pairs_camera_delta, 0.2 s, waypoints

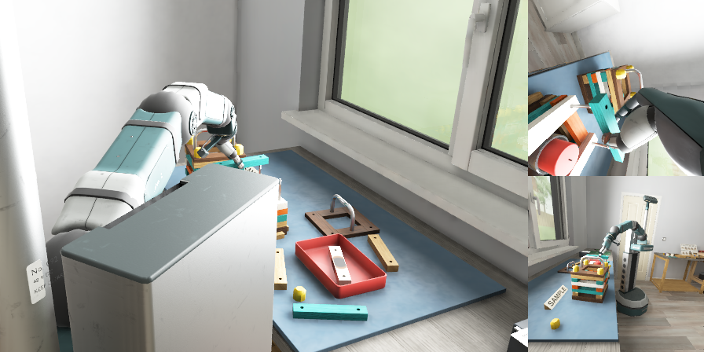R -72 -38 1472, 48 67 56, -46 -35 81, 12, tips 16 28 124, 16 66 125, 7 45 63. Base. Camera 714, 3 -92 -38

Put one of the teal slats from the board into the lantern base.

position x=-1 y=+3 z=+1 rotation rx=+0.1 ry=-0.2 rz=-0.1 grip=-12 thumb thumb_x=+1 thumb_y=+15 thumb_z=-4 index index_x=+2 index_y=-14 index_z=-4 middle middle_x=+0 middle_y=+0 middle_z=+0 | base forward=+0 left=+0 turn_left=+0.0
